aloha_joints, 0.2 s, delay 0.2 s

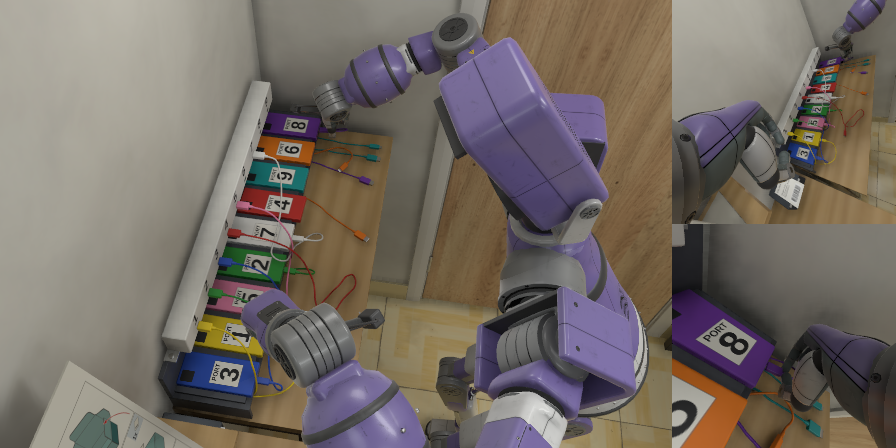R joints 103 66 -112 87 56 -79 122, 454 -497 908, 0 4 -100, 1 -100 -4, 0, tips 14 38 106, 19 52 109, 7 45 63, -10 43 55. L joints 138 74 -86 116 112 -79 2, 391 234 1263, 0 0 -100, -71 70 0, 5, tips 17 -32 106, 18 -62 108, 6 -43 74, -10 -41 66. Torso joints 492. Base. Camera 257 595 2078, 10 -57 -82, -99 -17 0
[2.411, 1.299, -1.500, 2.017, 1.961, -1.379, 0.038, 0.05, 0.017, -0.032, 0.106, 0.018, -0.062, 0.108, 0.006, -0.043, 0.074, -0.010, -0.041, 0.066, 1.789, 1.155, -1.962, 1.518, 0.986, -1.372, 2.126, 0.00, 0.014, 0.038, 0.106, 0.019, 0.052, 0.109, 0.007, 0.045, 0.063, -0.010, 0.043, 0.055, 0.492, 0.000, 0.000, 0.000]

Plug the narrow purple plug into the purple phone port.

[2.410, 1.295, -1.501, 2.013, 1.960, -1.378, 0.037, 0.05, 0.018, -0.032, 0.107, 0.017, -0.061, 0.107, 0.006, -0.043, 0.074, -0.010, -0.041, 0.066, 1.788, 1.141, -1.959, 1.496, 0.990, -1.369, 2.114, 0.00, 0.020, 0.053, 0.098, 0.023, 0.038, 0.098, 0.007, 0.045, 0.063, -0.010, 0.043, 0.055, 0.492, 0.000, 0.000, -0.001]
